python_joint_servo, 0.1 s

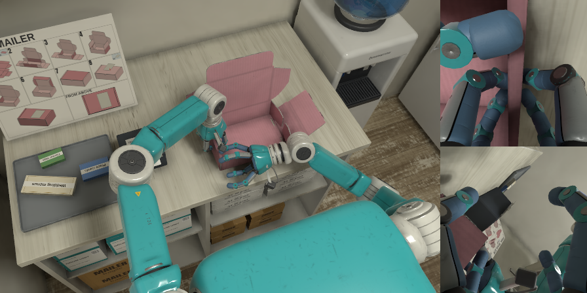R joints 29 25 -30 117 75 -52 -31, 403 18 941, 16 96 -24, 0 25 97, 93, tips 0 -53 123, 53 0 123, 0 53 123, -53 0 123. L joints 96 23 -85 67 100 -78 17, 522 16 894, 0 -6 -100, -71 70 -4, 12, tips 0 16 120, 9 0 119, 0 -9 119, -17 0 120. Torso joints 391. Base. Camera -70 240 1901, 48 -20 -85, -35 -94 2
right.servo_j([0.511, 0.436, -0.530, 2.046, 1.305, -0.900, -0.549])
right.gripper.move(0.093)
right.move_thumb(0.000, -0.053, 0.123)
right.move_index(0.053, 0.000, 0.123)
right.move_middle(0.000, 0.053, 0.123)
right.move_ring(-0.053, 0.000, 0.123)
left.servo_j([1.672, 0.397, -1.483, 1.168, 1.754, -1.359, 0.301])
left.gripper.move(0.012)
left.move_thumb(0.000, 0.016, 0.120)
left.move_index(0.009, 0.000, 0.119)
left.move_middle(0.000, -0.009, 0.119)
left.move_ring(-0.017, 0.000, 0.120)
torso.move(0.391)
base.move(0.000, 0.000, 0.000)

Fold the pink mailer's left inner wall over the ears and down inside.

right.servo_j([0.498, 0.430, -0.541, 2.029, 1.306, -0.888, -0.576])
right.move_ring(-0.054, 0.000, 0.123)
left.servo_j([1.667, 0.394, -1.486, 1.164, 1.752, -1.356, 0.300])
left.gripper.move(0.000)
left.move_thumb(-0.001, 0.012, 0.118)
left.move_index(0.005, 0.001, 0.117)
left.move_middle(-0.004, 0.000, 0.114)
left.move_ring(-0.002, 0.001, 0.112)
